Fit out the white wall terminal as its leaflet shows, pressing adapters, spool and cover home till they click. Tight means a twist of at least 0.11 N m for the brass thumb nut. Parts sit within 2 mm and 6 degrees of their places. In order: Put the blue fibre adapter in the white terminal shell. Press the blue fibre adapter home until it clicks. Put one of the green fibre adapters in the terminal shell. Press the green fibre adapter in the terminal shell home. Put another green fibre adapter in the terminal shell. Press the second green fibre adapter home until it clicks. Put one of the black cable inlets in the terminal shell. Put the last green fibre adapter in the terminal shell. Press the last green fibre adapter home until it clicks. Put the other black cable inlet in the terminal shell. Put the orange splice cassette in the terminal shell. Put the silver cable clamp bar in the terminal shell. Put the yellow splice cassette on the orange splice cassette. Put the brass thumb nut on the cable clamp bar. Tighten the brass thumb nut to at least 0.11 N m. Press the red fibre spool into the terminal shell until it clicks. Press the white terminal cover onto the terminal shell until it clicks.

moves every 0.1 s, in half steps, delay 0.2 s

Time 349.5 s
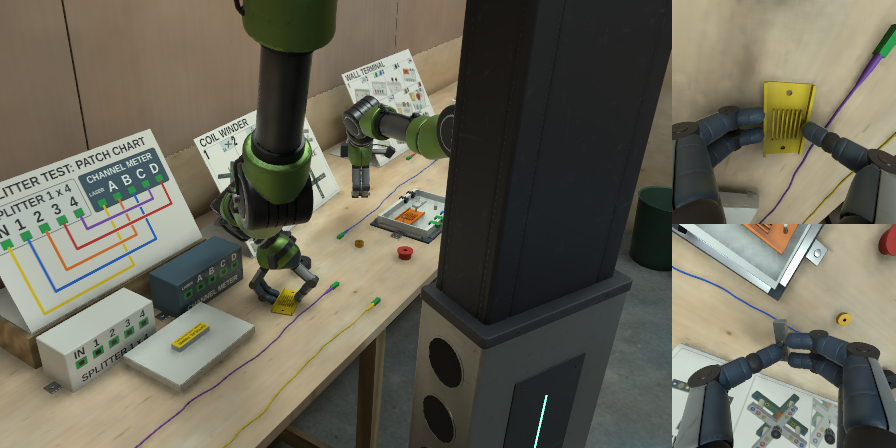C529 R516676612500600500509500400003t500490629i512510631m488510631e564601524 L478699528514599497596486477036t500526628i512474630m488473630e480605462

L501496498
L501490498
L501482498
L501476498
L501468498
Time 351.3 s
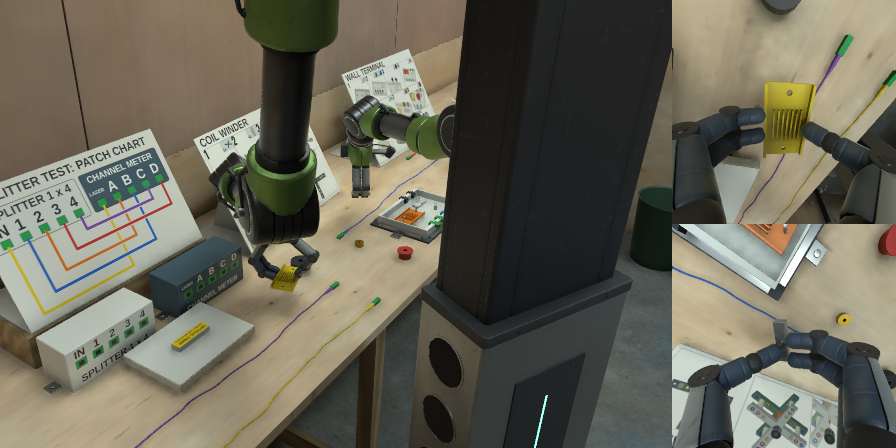C529 R516676612500600500509500400003t500490629i512510631m488510631e564601524 L479684528514599497596485477035t500526629i512474630m488474630e483607456

B501479509
B501472512
L506498501 B501466515
B502460518
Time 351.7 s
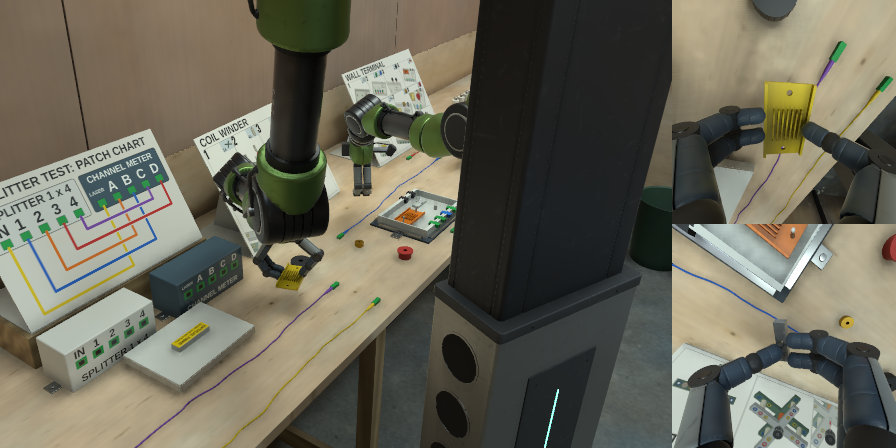C529 R518676615501600500511500401003t500490629i512510631m488510631e569601529 L483684530515599498597485479035t500526629i512474630m488474630e489607459

B502454521
B502449523
B503445525
B504441527
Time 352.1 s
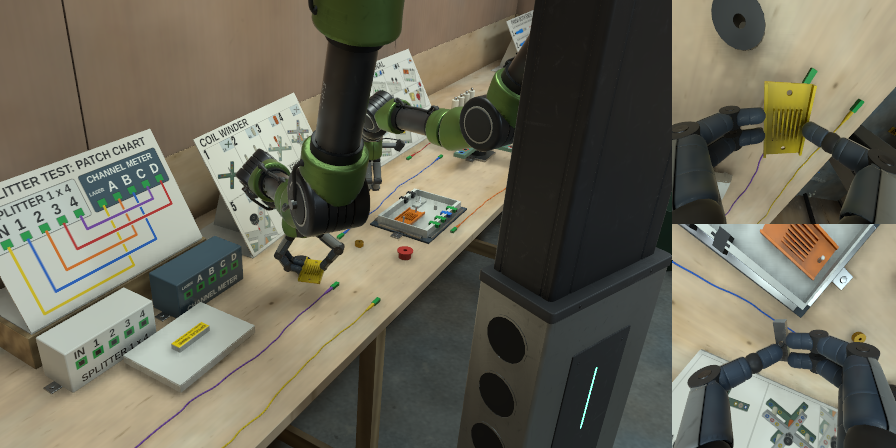C529 R524676624500600500517500402003t500490629i512510631m488510631e580601541 L494684537515599498598485485035t500526629i512474630m488474630e505607466

B503438529
B503435530
B504433530
B504432530
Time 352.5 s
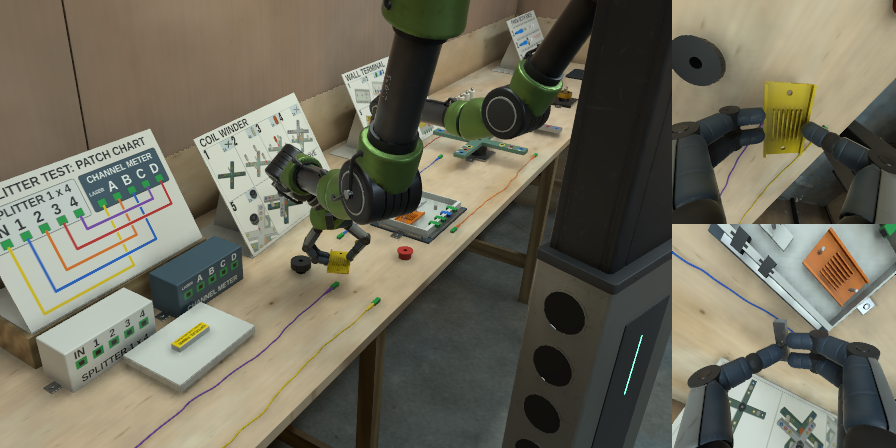C529 R531676637500600500526500403003t500490629i512510631m488510631e593601558 L509684548515599500599485494035t500526629i512474630m488474630e525607477

B503432531
B503433531
B504434530
B504435529
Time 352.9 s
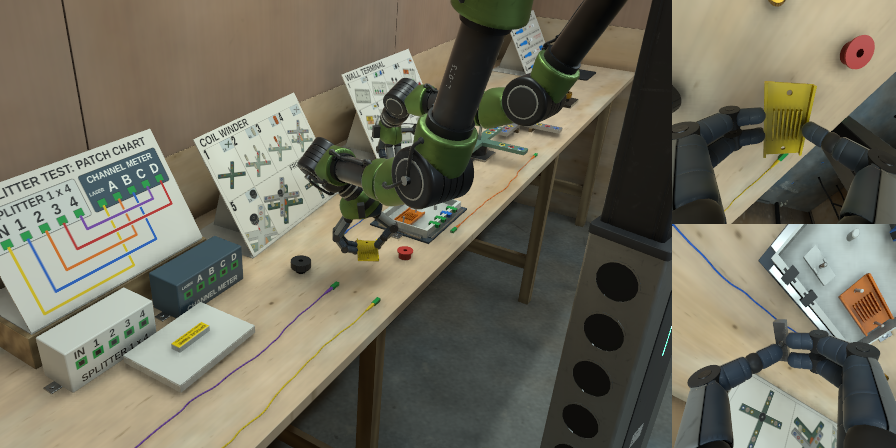C529 R537676649500600500533500406003t500490629i512510631m488510631e604601574 L522684559515599501599485502035t500526629i512474630m488474630e542607488

B503438528
B503442527
B503446525
B502450523
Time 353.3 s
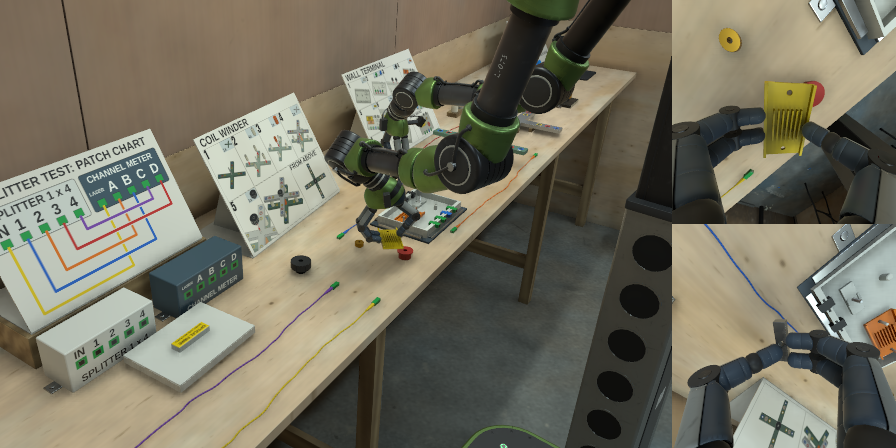C529 R542676665500600500542500409003t500490629i512510631m488510631e617601599 L536684574514599502598486512035t500526629i512474630m488474630e565607507

B502455520
B502461517
B501468515
B501474512
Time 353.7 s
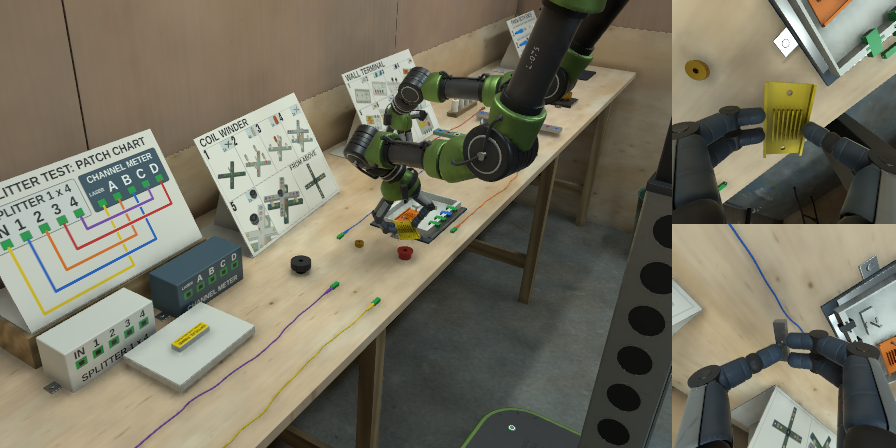C529 R545676675500600500548500412003t500490629i512510631m488510631e623601611 L544684583514599503597486517035t500526629i512474630m488474630e575607516

B501481509
B500488506
hold
hold
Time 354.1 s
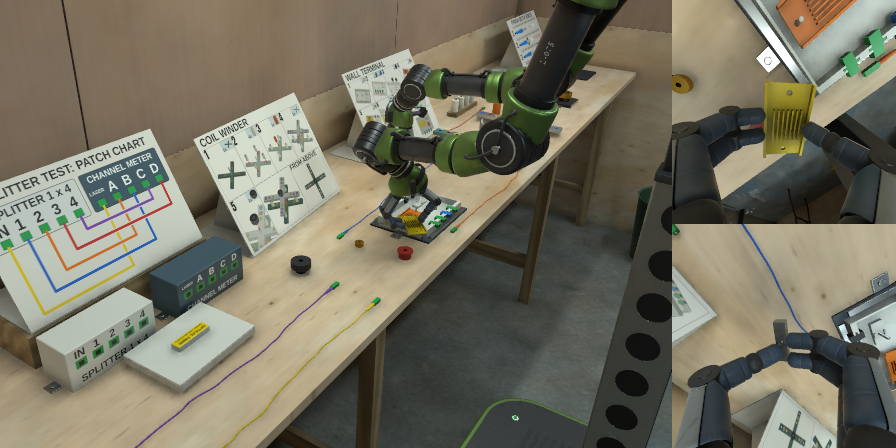C529 R546676680500600500550500414003t500490629i512510631m488510631e626601620 L548684588514599503597486520035t500526629i512474630m488474630e582607524

hold
hold
hold
hold
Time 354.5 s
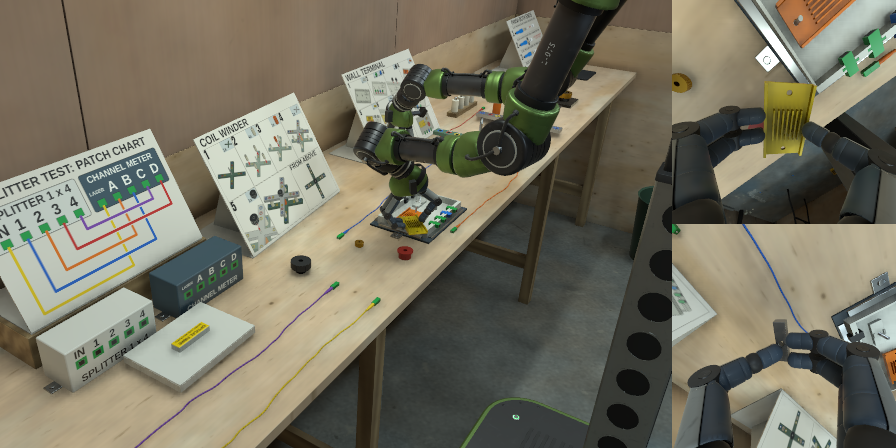C529 R546676679500600500551500414003t500490629i512510631m488510631e627601621 L548684588514599504597485521035t500526629i512474630m488474630e583607524

hold
hold
hold
L501494502503508505500
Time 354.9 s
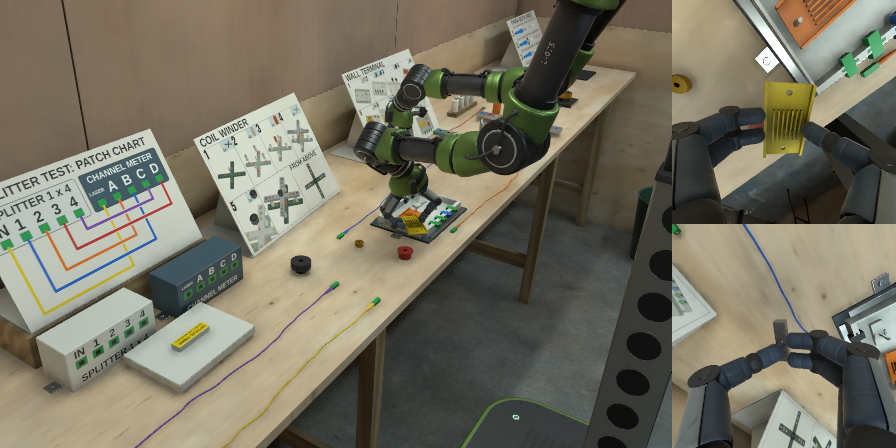C529 R546676680500600500551500414003t500490629i512510631m488510631e627601621 L548684588514599503597485521035t500526629i512474630m488474630e583607525

L503490508504518509500
L504484514506528516500
L505480518508536519500
L504480521510540522500
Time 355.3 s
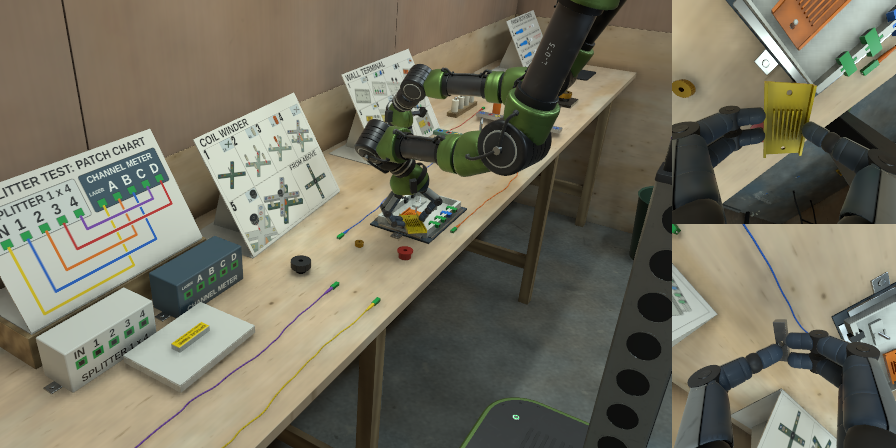C529 R546676680500600500551500414003t500490629i512510631m488510631e627601621 L548683589510599504599489513035t500526629i512474630m488474630e584607525

L504482521511542524500
L503486519508542523500
L503490519508544523500
L503492519507544522500
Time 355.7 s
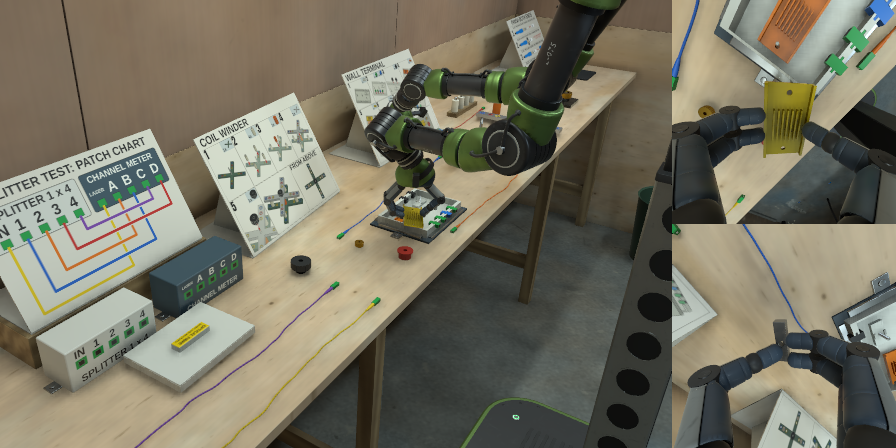C529 R546676680500600500551500414003t500490629i512510631m488510631e627601621 L548680593500600508600500492035t500526629i512474630m488474630e585607525

L504496517509544521500
L504496517508544519500
L503496515508546519500
L503496515505546518500
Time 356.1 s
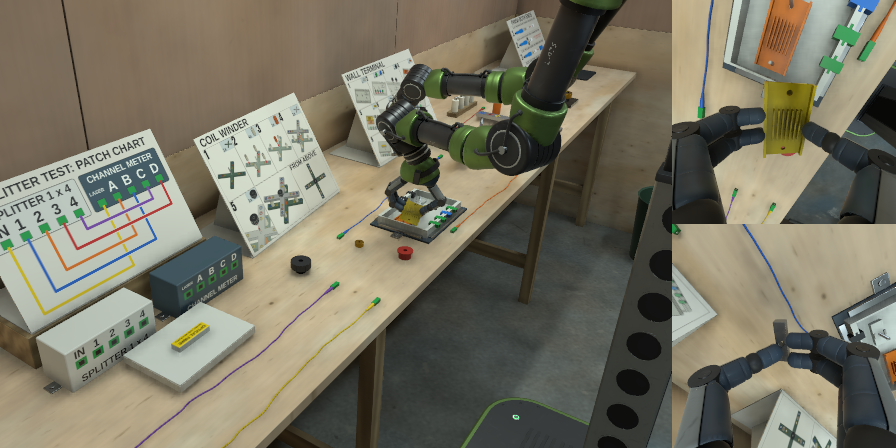C529 R546676680500600500551500414003t500490629i512510631m488510631e627601621 L548679596491599514594513468035t500526629i512474630m488474630e587608525

L502498513505548518500
L501498512504548517500
L501498512503548515500
L499498510502548513500
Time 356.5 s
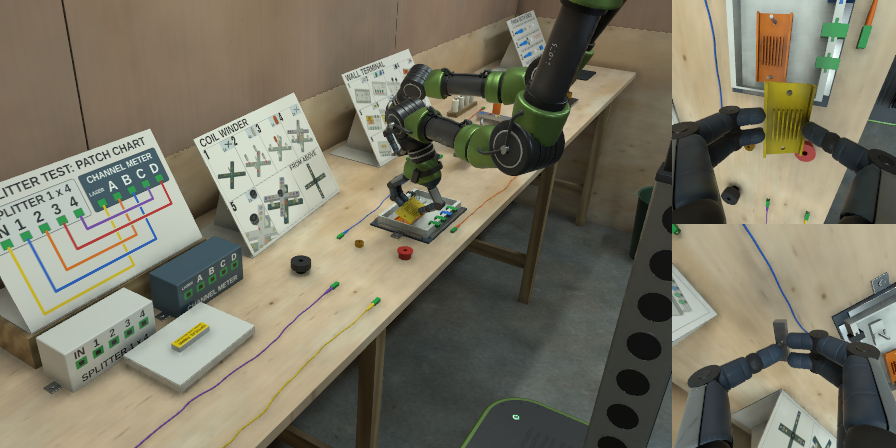C529 R546676680500600500551500414003t500490629i512510631m488510631e627601621 L548679599485597521580524445035t500526629i512474630m488474630e589608525

L499496510501548512500
L501496509498548511500
L500496507498548511500
L500496507495548511500
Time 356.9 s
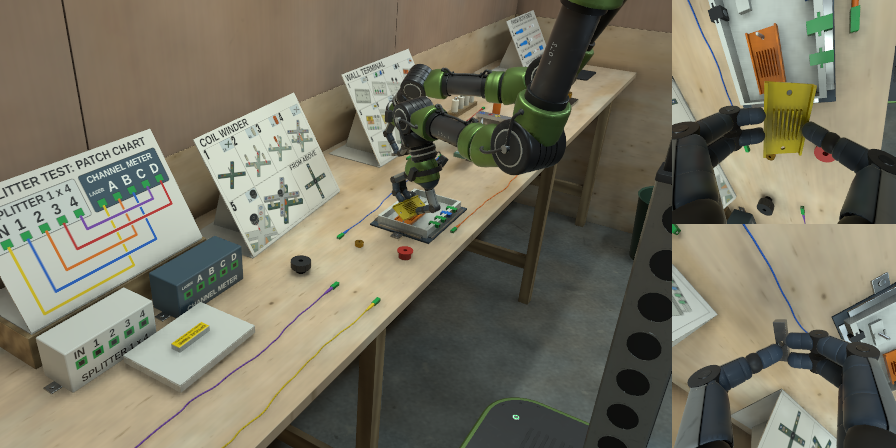C529 R546676680500600500551500414003t500490629i512510631m488510631e627601621 L548679601485595526557530424035t500526629i512474630m488474630e590608526

L500496507495548511500
L502496506495548511500
L502496506494548509500
L501496504494548509500
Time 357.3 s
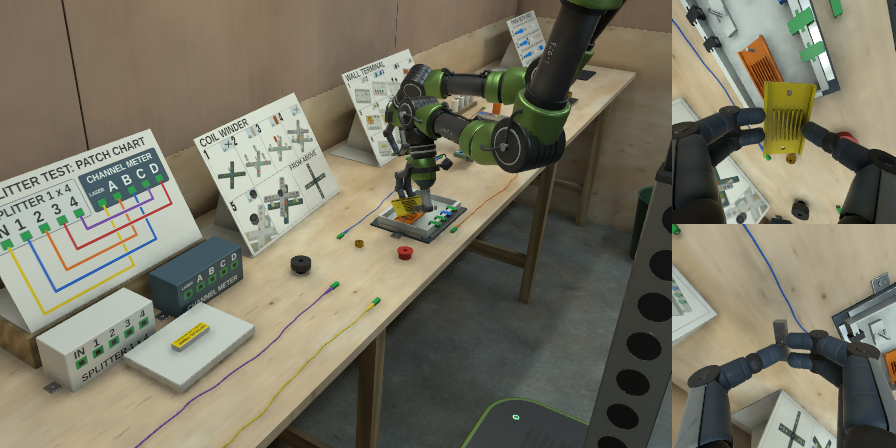C529 R546676680500600500551500414003t500490629i512510631m488510631e627601621 L548678603487595528532531410035t500526629i512474630m488474630e590608527

L499496506494548509500
L501496504494548509500
L502496506492548510500
L501498504492548510500
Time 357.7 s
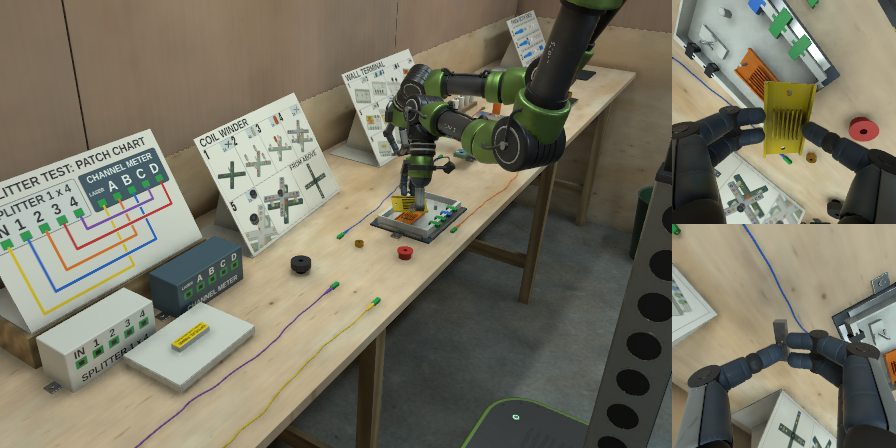C529 R546676680500600500551500414003t500490629i512510631m488510631e627601621 L548678604489595528508529405035t500526629i512474630m488474630e590607528

L501498504492548510500
L501498504491548508500t500494497i500503500m500503500
L502498506491548508500
L502498506492548510500
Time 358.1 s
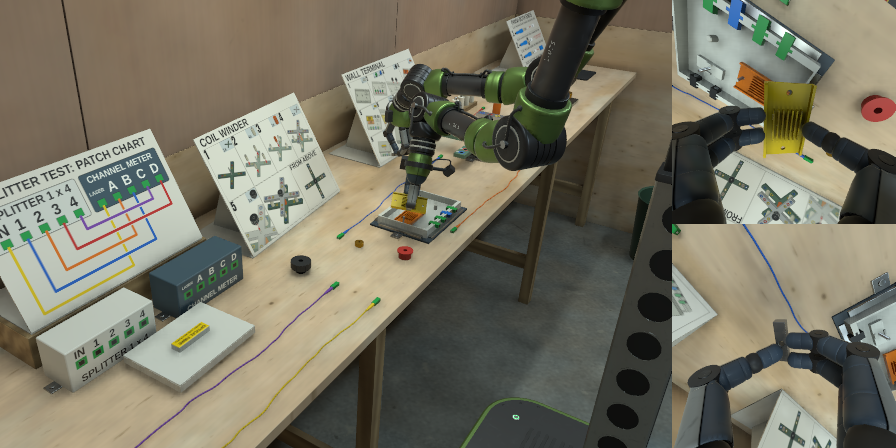C529 R546676680500600500551500414003t500490629i512510631m488510631e627601621 L548678605492596526476523406035t500526628i512474630m488474630e591607528

L502498506492548510500
L501498504492548510500
L501498504494548509500
L501500504494548509500
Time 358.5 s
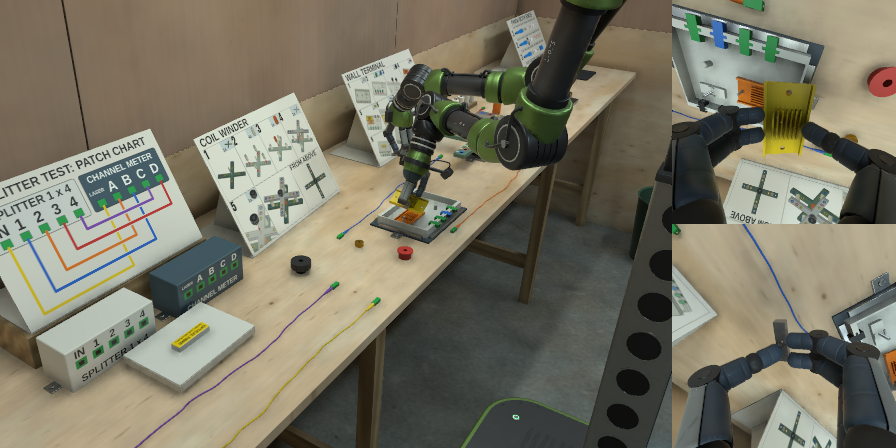C529 R546676680500600500551500414003t500490629i512510631m488510631e627601621 L548677606494597523453518413036t500526628i512473631m488473631e591607529

L502500506492548510500
L502500506492548510500
L502500506492548510500
L502500506492548510500
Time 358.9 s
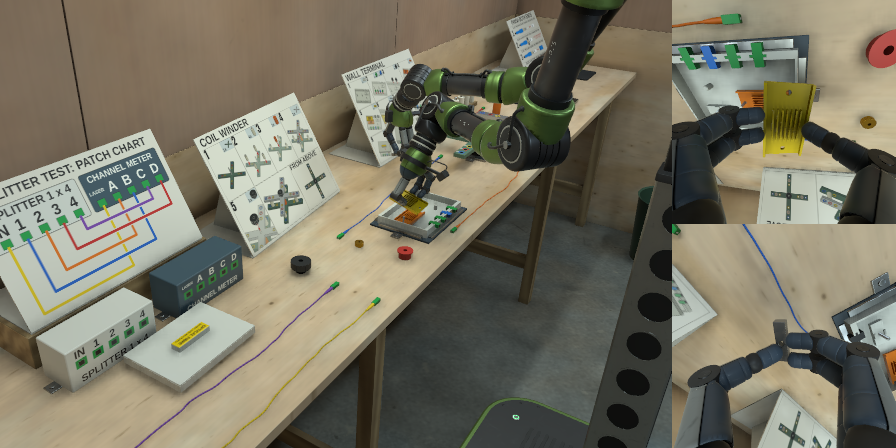C529 R546676680500600500551500414003t500490629i512510631m488510631e627601621 L548678607495598521431512429036t500526628i512473631m488473631e592608528

L502500506492548510500
L502500506492548510500
L504502507492548510500
L504502507492548510500
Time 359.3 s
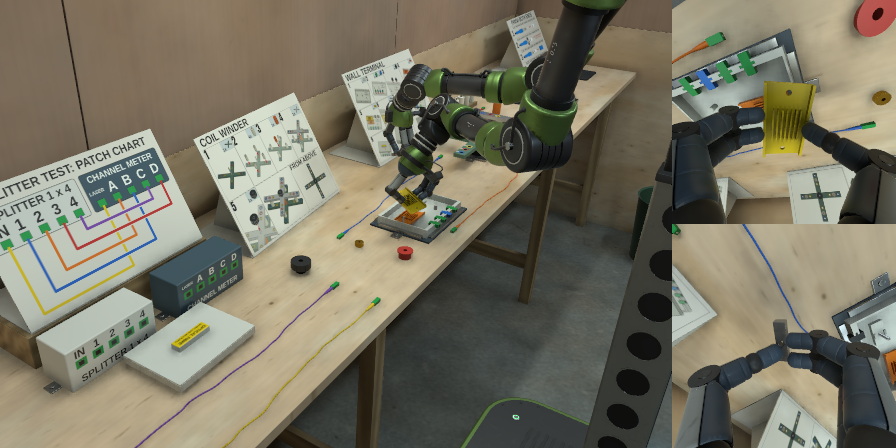C529 R546676680500600500551500414003t500490629i512510631m488510631e627601621 L548678608495598517412504453036t500526628i512473631m488473631e594608526

L504504507492548510500
L503504508492548510500
L504506509492548510500
L505508511493548512500
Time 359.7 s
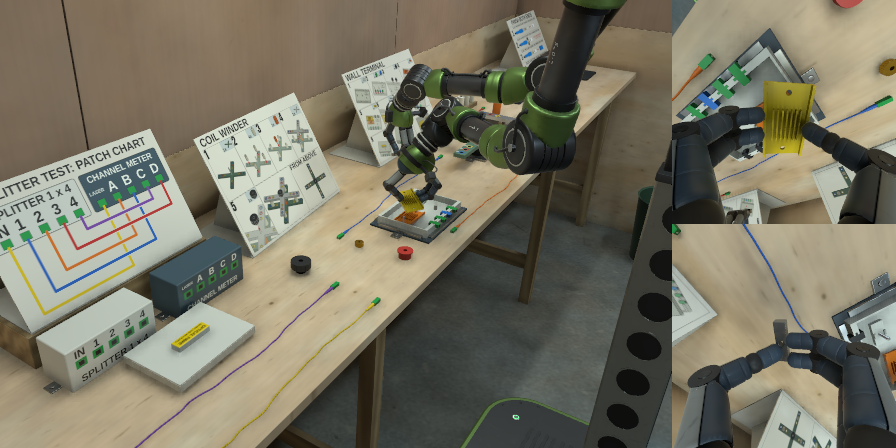C529 R546676680500600500551500414003t500490629i512510631m488510631e627601621 L548679609494599514403498476036t500526628i512473631m488473631e594608525

L507510510493548512500
L507514510492548513500
L507516510492548513500
L508518512491548511500
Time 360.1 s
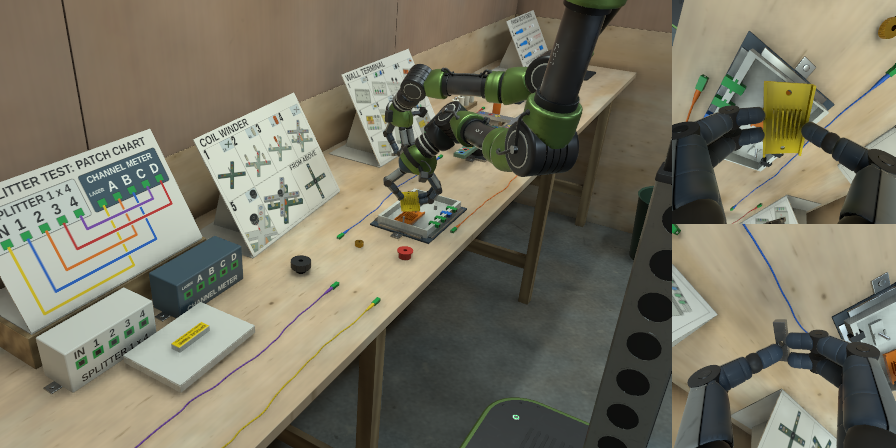C529 R546676680500600500551500414003t500490629i512510631m488510631e627601621 L549680612491599511401490507036t500526628i512473631m488473631e595609523

L508520512491548511500
L508522512493548512500
L508524509493546512500
L507520507494538509500
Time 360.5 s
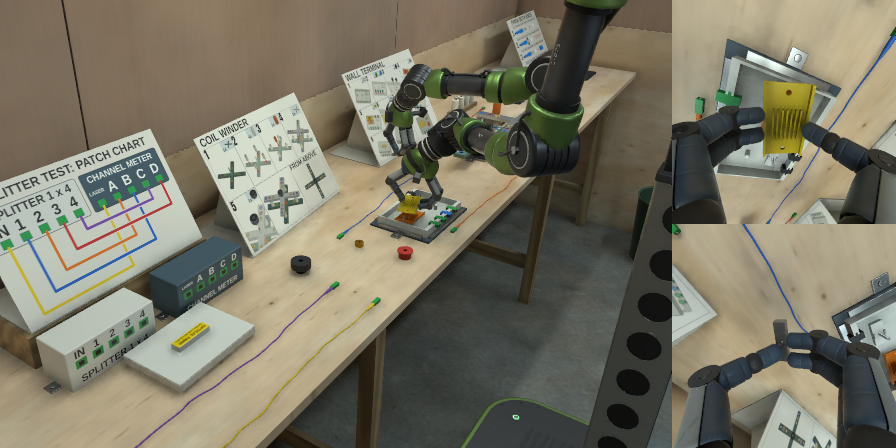C529 R546676680500600500551500414003t500490629i512510631m488510631e627601621 L550683614488599508406486531036t500526628i512473631m488473631e596609523

L506514506496530508500
L503508505
hold
hold
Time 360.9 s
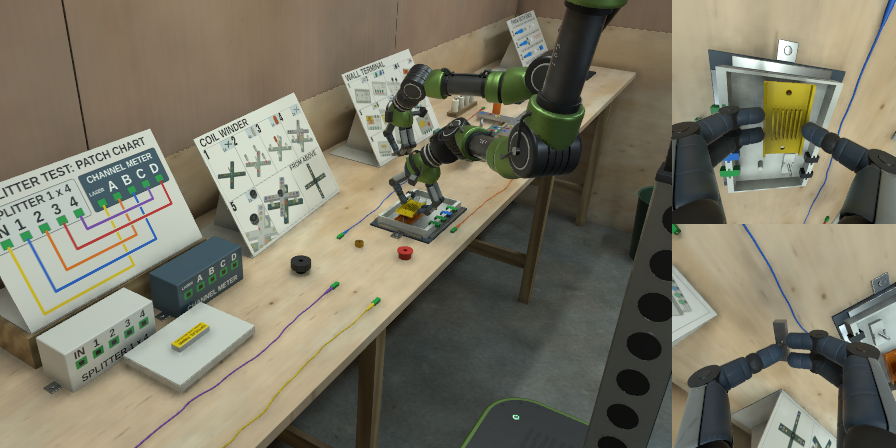C529 R546676680500600500551500414003t500490629i512510631m488510631e627601621 L551687615484598508416482551036t500526628i512473631m488473631e596609522

L502500499500502500500t500495499i500505499m500504499
hold
hold
hold
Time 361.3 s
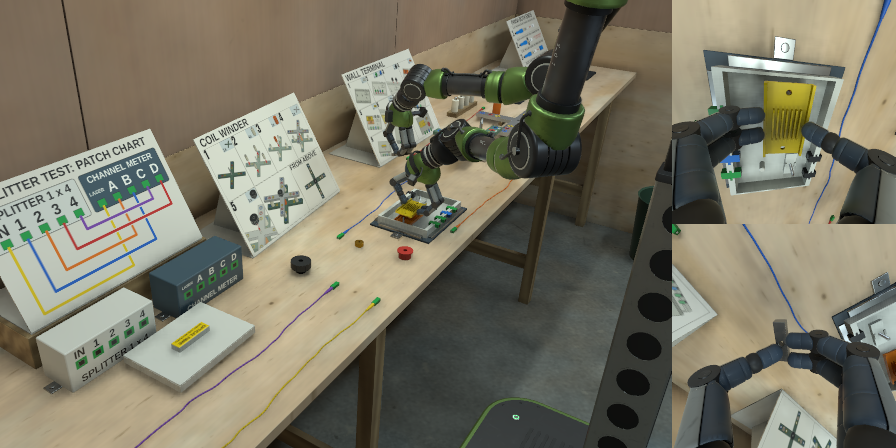C529 R546676680500600500551500414003t500490629i512510631m488510631e627601621 L551687616484598508417482553036t500526629i512474631m488474631e596609522

L499508506501502497500
L497514514501502494500
L498516516
L501512512
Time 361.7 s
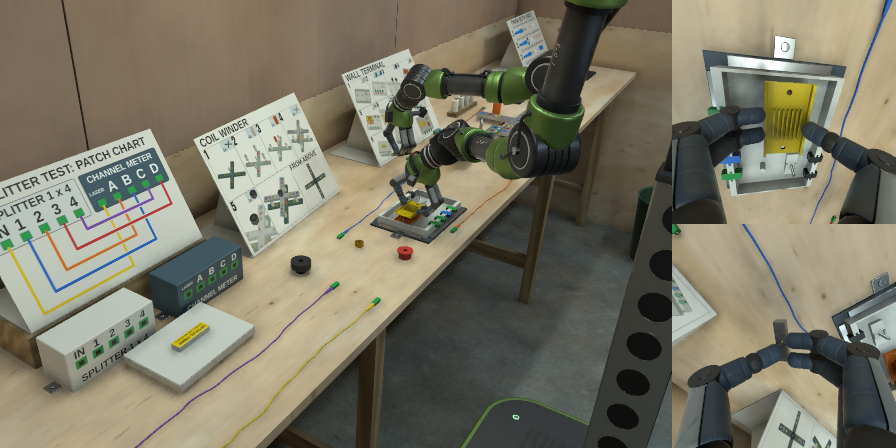C529 R546676680500600500551500414003t500490629i512510631m488510631e627601621 L551688616484598508417483554035t500526629i512474631m488474631e596609522

L502510506
L502506503
L503506501
L502506499
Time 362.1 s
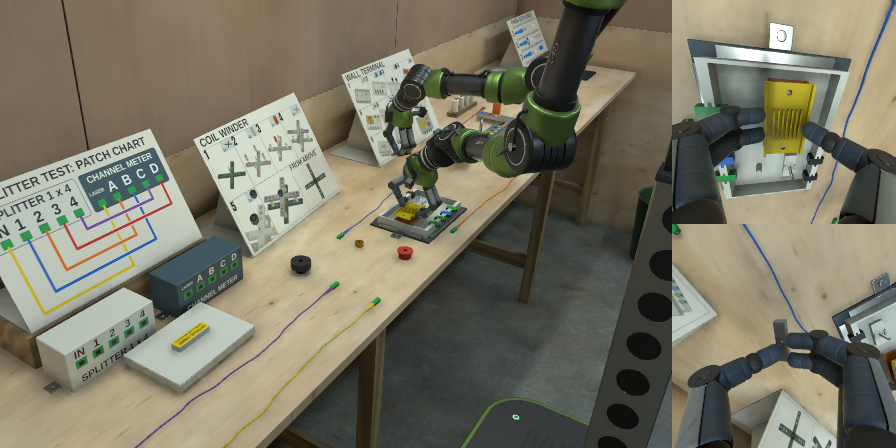C529 R546676680500600500551500414003t500490629i512510631m488510631e627601621 L551690618486599508417484554035t500526629i512474631m488474630e595608526

L501504497
hold
hold
hold
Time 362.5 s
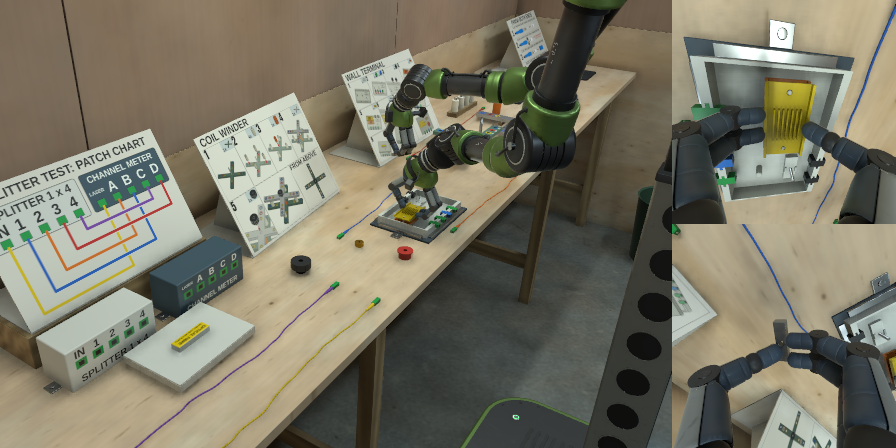C529 R546676680500600500551500414003t500490629i512510631m488510631e627601621 L551691618486599508417484554035t500526629i512474631m488474630e595608526

hold
hold
hold
L502498496
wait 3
L501502497
L501506497
L501510497
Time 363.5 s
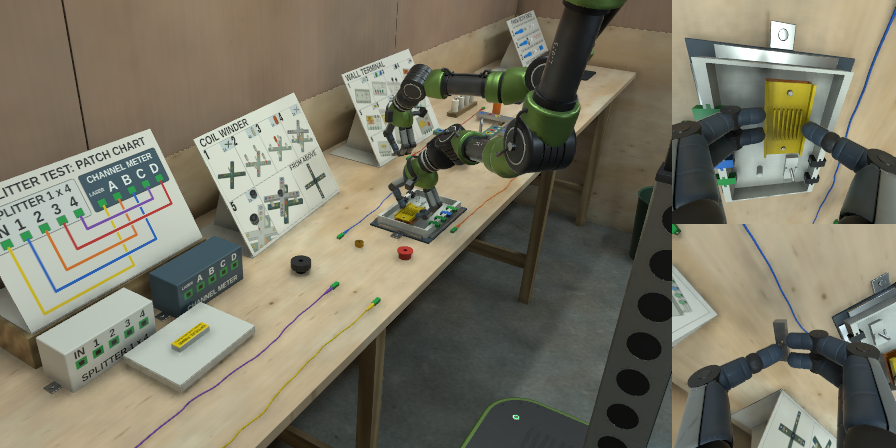C529 R546676680500600500551500414003t500490629i512510631m488510631e627601621 L551691618486599508417484554035t500526629i512474631m488474630e595608526

L501510497
hold
hold
hold
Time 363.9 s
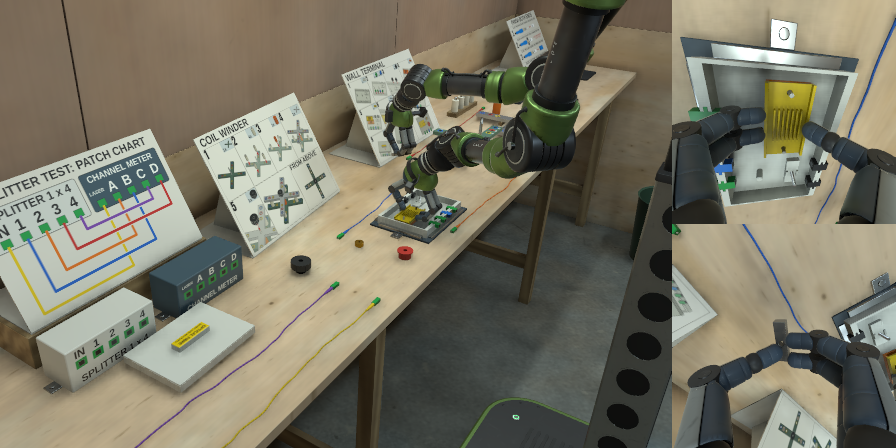C529 R546676680500600500551500414003t500490629i512510631m488510631e627601621 L551693618486599508417484554035t500526629i512474631m488474630e595608527

L501500497t500495498i500503499m500502500
L501498497t500498499i500501500m500501500
L501496497t500501500i500499500m500499500
L501494497
L501490497t500502500i500498500m500498500
L502486499t500503500i500497500m500497500
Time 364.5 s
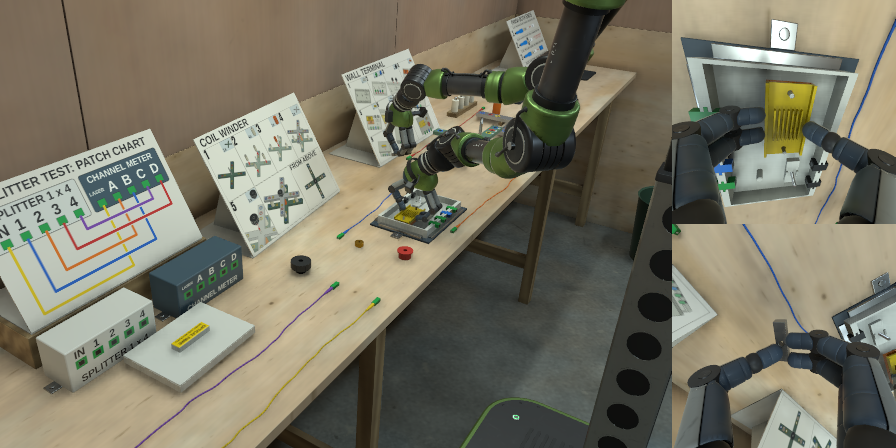C529 R546676680500600500551500414003t500490629i512510631m488510631e627601621 L551693618486599508417484554037t500527629i512474631m488474631e595608526

L502478499t500507503i500493503m500493503
L502470499
Rt500504497i500498499 L502454499
R503498493500498500500 L502442492499502498500i500498500
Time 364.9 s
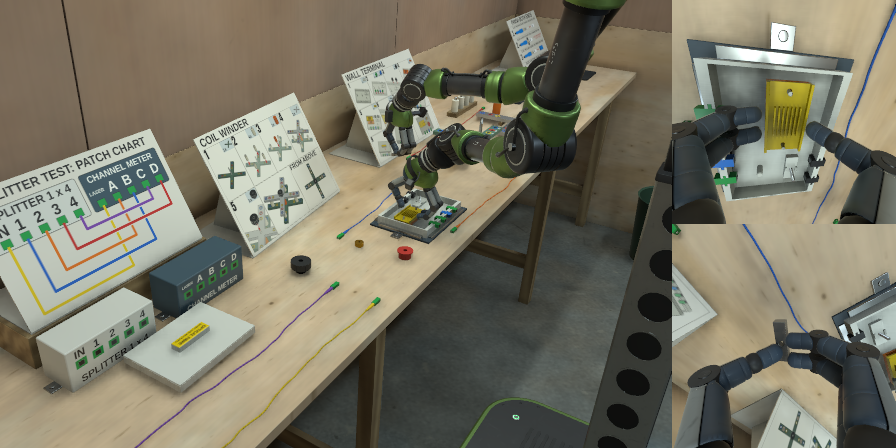C529 R546676680500600500551500414003t500490629i512510631m488510631e627601621 L551690618486599508417484554046t500532631i512469632m488469632e595608526

R513500462504490502500 L508440458497504492500t500501500
R526504427506478506500 L517446417494506487500
R537506401508470509500 L528462383493508483500
R541506388509466511500 L538474366494508484500
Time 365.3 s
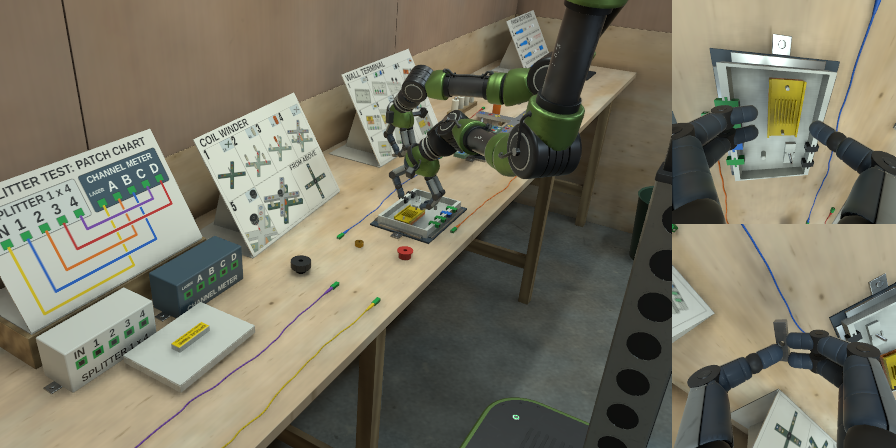C529 R546677677500600501553501415003t500490629i512511631m488511631e628602620 L551682615488599508418486555051t500535632i512466633m488466633e596609522

R542506386511466512500 L548486362494508487500
R542510386511466512500 L553490366492508491500
R541522388511464512500 L558492370491508494500
R539534397512464511500 L556492376492508496500
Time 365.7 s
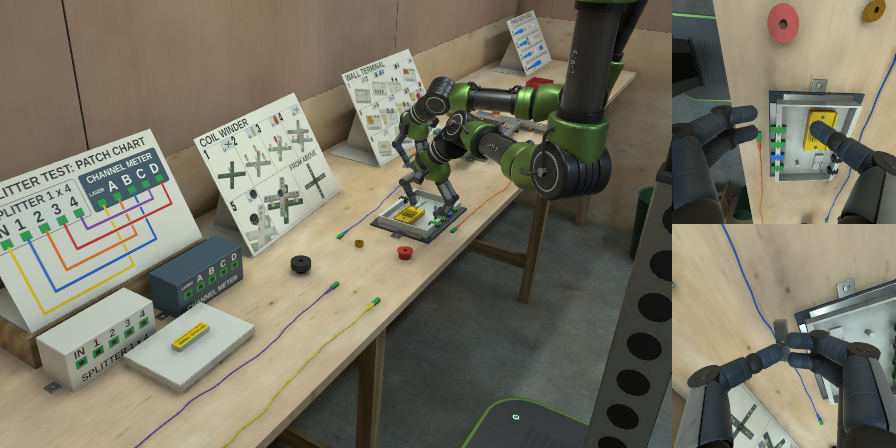C529 R553678659493600506568509427003t500490629i512511631m488511631e643608609 L558678593497600505419495559052t500535632i512466633m488466633e602610503

R534542415508470509500 L549494397495506496500
R525542437507478507500 L537496425496504498500
R516532463 L522498457
hold
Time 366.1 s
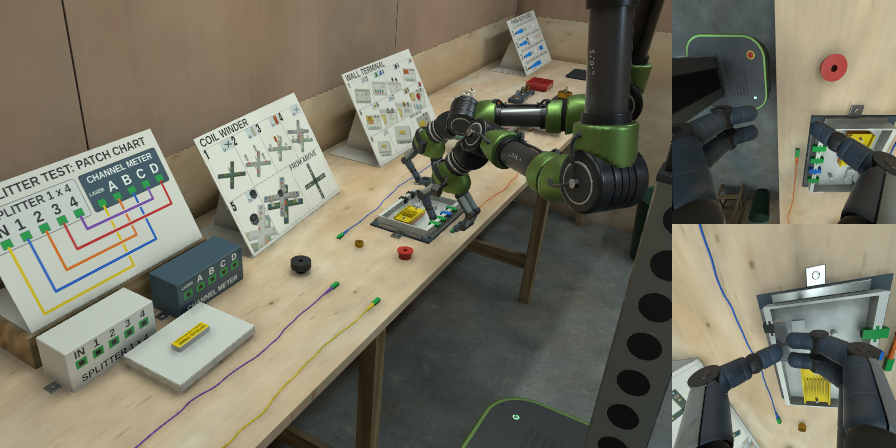C529 R559683643486598510579517442003t500490629i512511631m488511631e659610601 L566676574500600501422499562052t500535632i512466633m488466633e608606484

hold
R501502497498498501500
R502500499
hold
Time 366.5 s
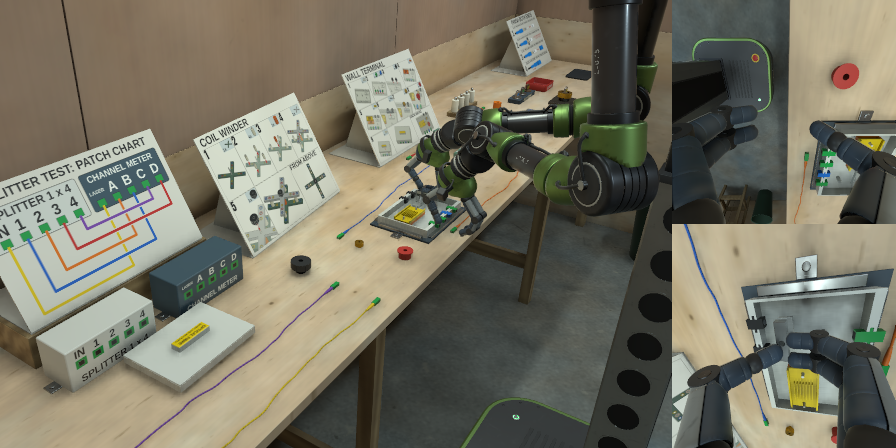C529 R560686640484598511581519445003t500490629i512511631m488511631e662610600 L568676571500600500422500563052t500535632i512466633m488466633e610605479

L503498498
R502498499
hold
hold
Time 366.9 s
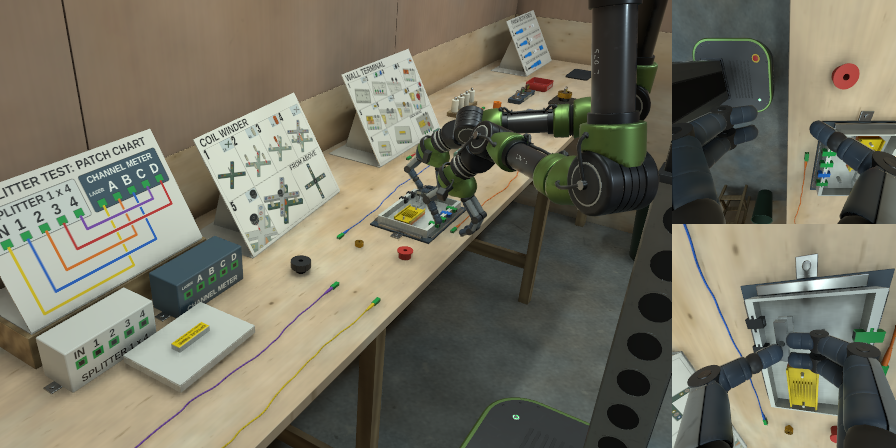C529 R560686640484598510582519445003t500490629i512511631m488511631e662610600 L568676570500600500422500563052t500535632i512466633m488466633e610605479

R497504495502500499500
R492508491502498499500
R491512489
R493510493
R497508495
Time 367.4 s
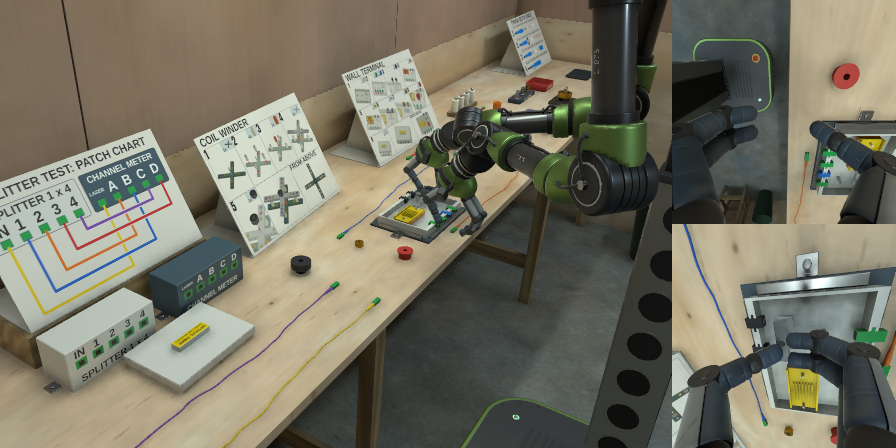C529 R559687639484598511582519446003t500490629i512511631m488511631e661610600 L568676570500600500422500563052t500535632i512466633m488466633e610605479

R498506497
R501506497
R502506499
hold
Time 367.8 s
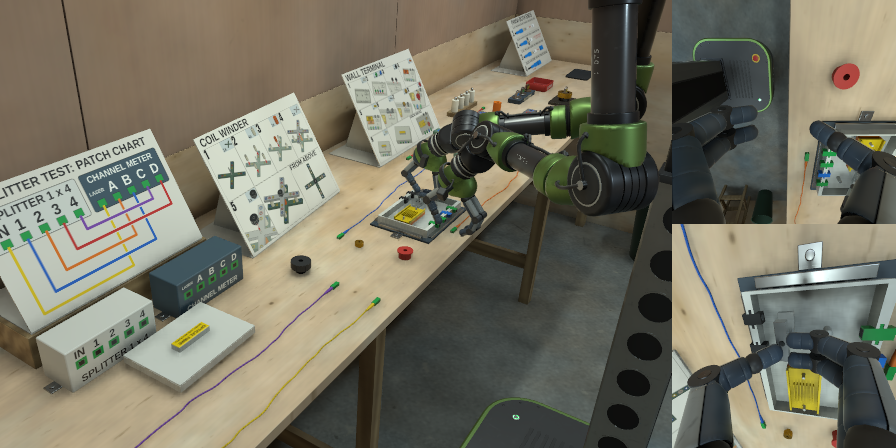C529 R558689639485598511582519446003t500490629i512511631m488511631e660610600 L568676570500600500422500563052t500535632i512466633m488466633e610605479

hold
hold
hold
R502504499
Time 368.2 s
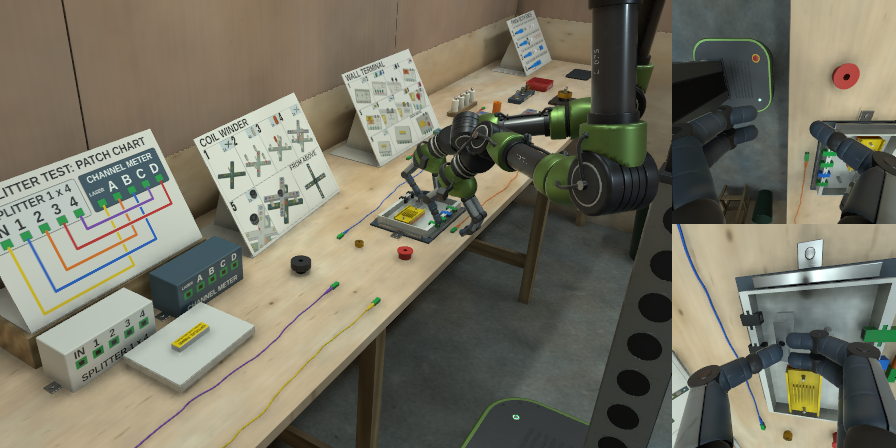C529 R558690639484598511582519446003t500490629i512511631m488511631e660610600 L568676570500600500422500563052t500535632i512466633m488466633e610605479

R502510499
R502514499
R502516499
R502516499
R502516499
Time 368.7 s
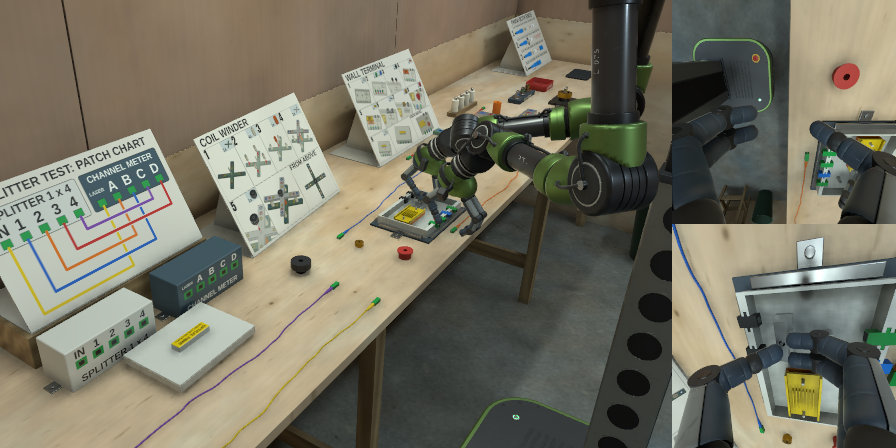C529 R558691639485598511582519446003t500490629i512511631m488511631e659610601 L568676570500600500422500563052t500535632i512466633m488466633e610605479

hold
R503506501
hold
hold
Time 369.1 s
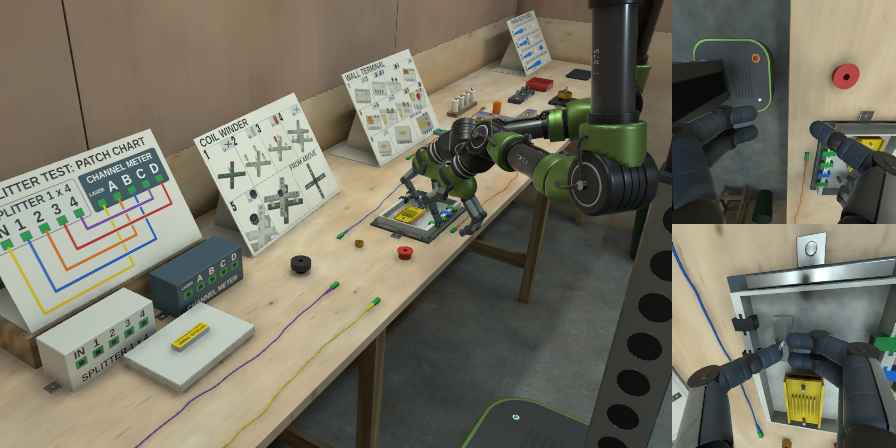C529 R558694639484598511582519446003t500490629i512511631m488511631e658610601 L568676570500600500422500563052t500535632i512466633m488466633e610605479

hold
Rt500502499
Rt500501500i500499500m500499500
Rt500499500i500501500m500501500
Rt500498500i500503500m500503500
Rt500496500i500504500m500504500
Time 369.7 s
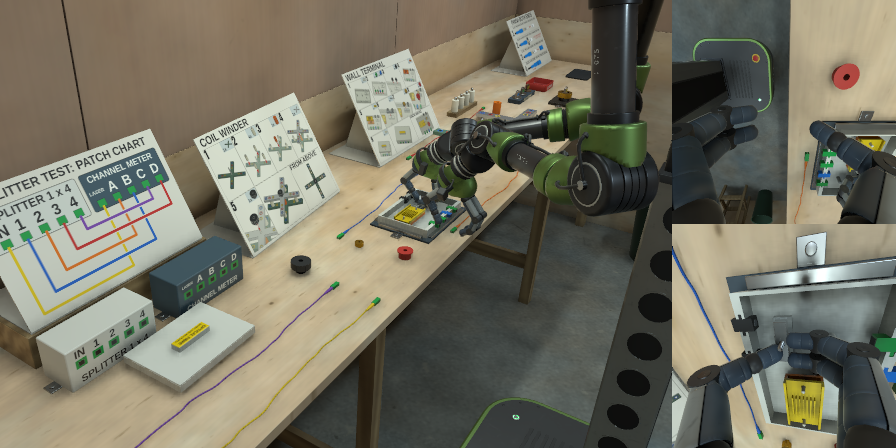C529 R558694639485598511582519446003t500490629i512510631m488510631e658610601 L568676570500600500422500563052t500535632i512466633m488466633e610605479

Rt500496500i500504500m500504500
hold
Rt500498500
hold
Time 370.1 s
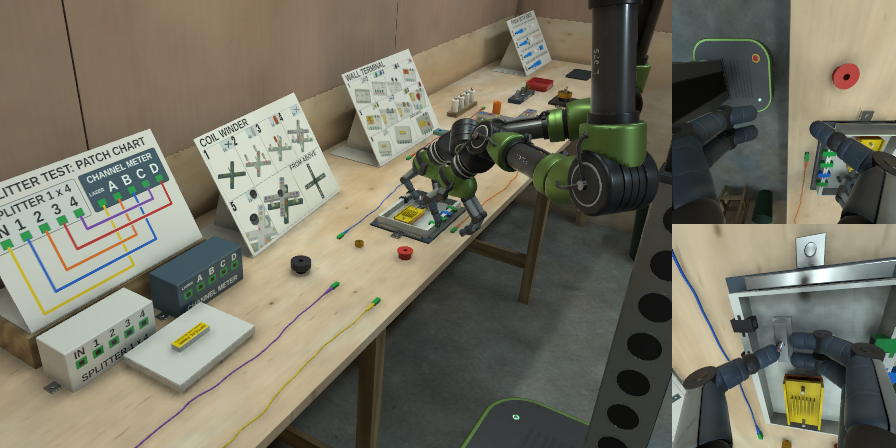C529 R558694639485598511582519446011t500486629i512514631m488514631e658610601 L568676570500600500422500563052t500535632i512466633m488466633e610605479

hold
R502498499
R502492499
R502486499i500501500
R502472499
R502460499
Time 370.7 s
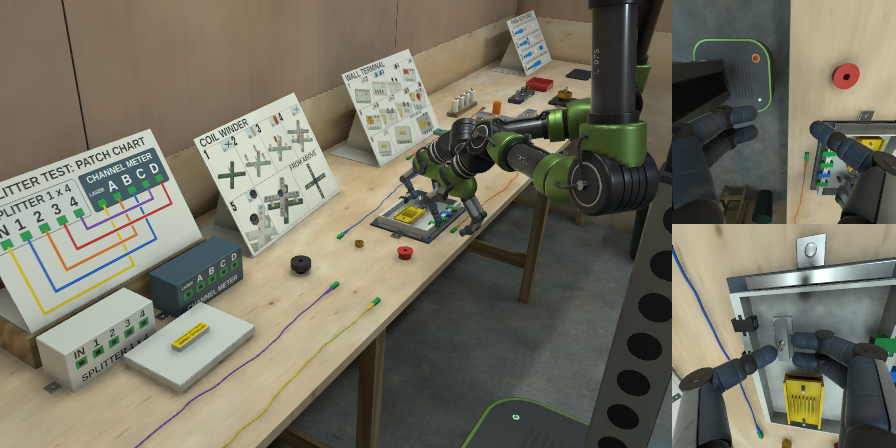C529 R558694639484598511582519446013t500485629i512515631m488515631e658610601 L568676570500600500422500563052t500535632i512466633m488466633e610605479

R502448499
R502440499t500499501
R502436499
R502438499
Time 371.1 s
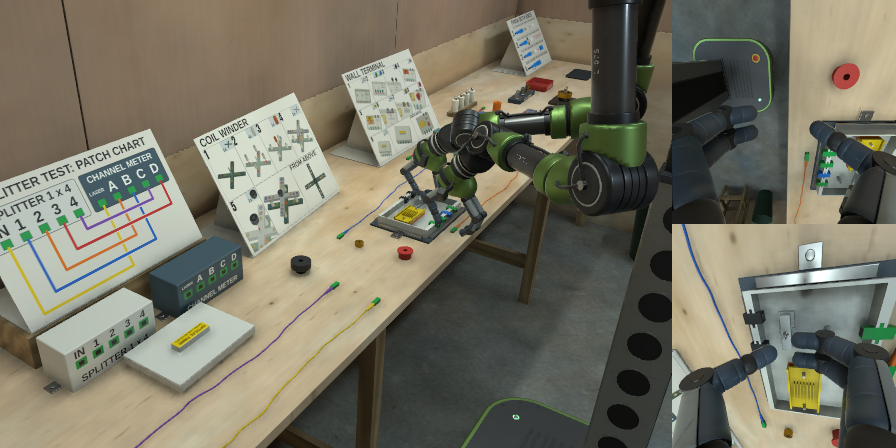C529 R558686639484598511582519446013t500485629i512515631m488515631e661610600 L568676570500600500422500563052t500535632i512466633m488466633e610605479

R502456499
R501476497
hold
R502496499
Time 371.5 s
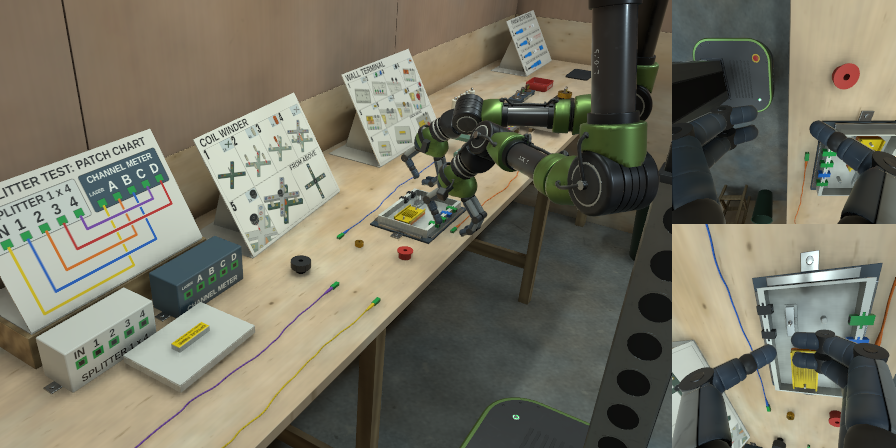C529 R558678639484598511582519446014t500484630i512515631m488515631e663610600 L568676570500600500422500563052t500535632i512466633m488466633e610605479

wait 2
Rt500498502i500502502m500502502
Rt500485512i500514511m500514511
Rt500463518i500535518m500536518
Rt500451513i500547513m500548513
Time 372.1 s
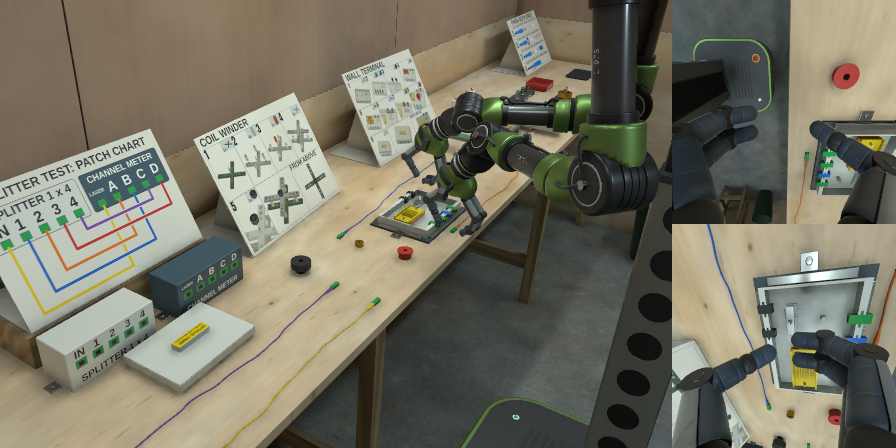C529 R558678639484598511582519446017t500482631i512517632m488516632e663610600 L568676570500600500422500563052t500535632i512466633m488466633e610605479

Rt500458504i500542504m500542504
Rm500525498
Rt500489498i500512498m500512498
hold
